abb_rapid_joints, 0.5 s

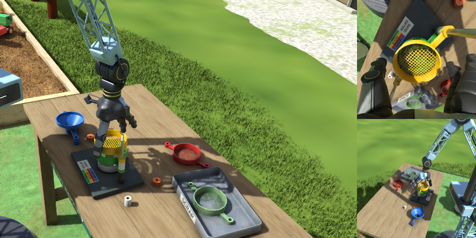R joints -29 40 25 124 -43 25 -12, 395 406 897, 1 -1 -100, -20 98 -1, 152, tips 0 -90 177, 30 120 161, 0 90 178, -30 119 162. Torso joints 584. Base. Camera 1096 -392 1652, -41 75 -52, 83 54 12
MoveAbsJ [-29.4,40.2,25.4,123.9,-43.2,24.9,-11.8], vmax, fine, tool0;
g_MoveTo 152.3;
Set_thumb [0.0,-90.0,176.9];
Set_index [30.3,120.1,160.7];
Set_middle [0.0,90.3,178.0];
Set_ring [-30.3,118.6,161.9];
Set_torso [583.8];
Set_base [0.0,0.0,0.0];

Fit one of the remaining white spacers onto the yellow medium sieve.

MoveAbsJ [-27.8,38.6,27.4,124.0,-41.5,26.8,-13.3], vmax, fine, tool0;
g_MoveTo 137.8;
Set_thumb [0.0,-80.2,176.4];
Set_index [30.3,124.5,156.8];
Set_middle [0.0,77.7,178.4];
Set_ring [-30.3,124.9,156.7];
